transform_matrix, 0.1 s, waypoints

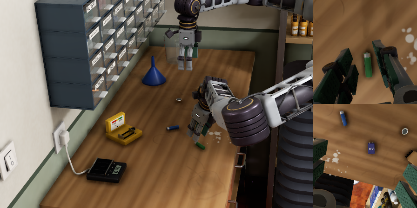R 560 -124 244, 0 0 -100, 0 -100 0, 112. L 491 75 64, 29 -26 -92, -52 -85 8, 36. Camera 216 1649 1030, 23 -85 -47, -97 -24 -4
right matrix: 1.000 0.000 -0.002 0.560 0.000 -1.000 -0.001 -0.124 -0.002 0.001 -1.000 0.244; gripper: 0.112
left matrix: 0.803 -0.521 0.290 0.491 -0.456 -0.850 -0.264 0.075 0.384 0.080 -0.920 0.064; gripper: 0.036

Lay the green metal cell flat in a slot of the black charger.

right matrix: 1.000 0.000 -0.001 0.560 0.000 -1.000 -0.001 -0.123 -0.001 0.001 -1.000 0.244
left matrix: 0.696 -0.651 0.304 0.490 -0.588 -0.759 -0.279 0.070 0.412 0.015 -0.911 0.052
